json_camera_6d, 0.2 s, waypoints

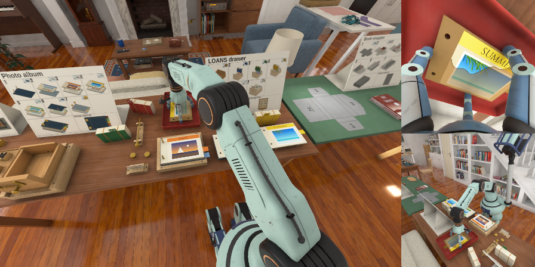R -113 -129 779, 1 57 82, -9 -82 57, 139, tips 0 -77 147, 68 38 147, -68 38 147. Base. Head -10 55. Camera 1421, 0 -57 -82
{"arm": {"position": [-0.113, -0.129, 0.779], "rotation": [-0.996, 0.080, -0.049, -0.094, -0.817, 0.569], "gripper": 0.139, "thumb": [0.000, -0.077, 0.147], "index": [0.068, 0.038, 0.147], "middle": [-0.068, 0.038, 0.147]}, "base": [0.000, 0.000, 0.000], "head": [-0.175, 0.959]}

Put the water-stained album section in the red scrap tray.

{"arm": {"position": [-0.113, -0.128, 0.781], "rotation": [-0.996, 0.082, -0.047, -0.094, -0.816, 0.570], "gripper": 0.137, "thumb": [0.000, -0.077, 0.147], "index": [0.069, 0.038, 0.148], "middle": [-0.069, 0.039, 0.148]}, "base": [0.000, 0.000, 0.000], "head": [-0.174, 0.959]}
